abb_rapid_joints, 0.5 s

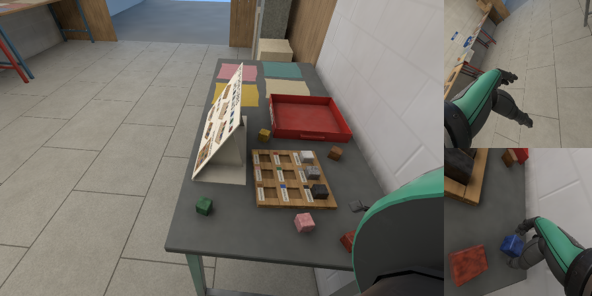R joints -45 7 46 125 7 -64 25, 127 -567 33, -22 -14 -96, 57 -82 -1, 66, tips 15 6 124, 23 87 126, 6 87 125, -10 40 66, -22 39 59. L joints 17 58 22 112 62 -98 7, 430 444 352, 0 0 -100, -100 0 0, 96, tips 15 12 123, 21 -106 124, 4 -106 125, -13 -107 122, -28 -104 102. Torso joints 352. Base. Head -25 42. Camera 90 -35 594, 65 -31 -69, -42 -91 1
T_ROB_R: MoveAbsJ [-44.5,7.1,45.8,124.8,6.5,-64.3,25.5], vmax, fine, tool0;
T_ROB_R: g_MoveTo 65.6;
T_ROB_R: Set_thumb [15.0,6.4,124.2];
T_ROB_R: Set_index [23.4,86.8,125.5];
T_ROB_R: Set_middle [6.4,87.2,125.2];
T_ROB_R: Set_ring [-10.0,40.2,65.6];
T_ROB_R: Set_little [-21.7,39.3,59.3];
T_ROB_L: MoveAbsJ [17.4,58.4,22.2,111.6,61.9,-98.2,7.4], vmax, fine, tool0;
T_ROB_L: g_MoveTo 96.0;
T_ROB_L: Set_thumb [15.0,12.0,123.1];
T_ROB_L: Set_index [21.1,-105.6,124.2];
T_ROB_L: Set_middle [4.0,-106.2,125.3];
T_ROB_L: Set_ring [-12.6,-106.9,121.5];
T_ROB_L: Set_little [-28.2,-104.4,102.2];
Set_torso [351.7];
Set_base [0.0,0.0,0.0];
Set_head [-25.0,42.0];

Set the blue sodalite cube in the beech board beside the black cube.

T_ROB_R: MoveAbsJ [-44.3,6.7,45.2,123.7,5.7,-63.1,25.6], vmax, fine, tool0;
T_ROB_R: g_MoveTo 56.0;
T_ROB_R: Set_thumb [15.0,12.4,124.2];
T_ROB_R: Set_index [23.4,82.8,125.5];
T_ROB_R: Set_middle [6.4,82.2,125.2];
T_ROB_R: Set_ring [-10.1,39.9,65.5];
T_ROB_R: Set_little [-21.5,39.3,59.4];
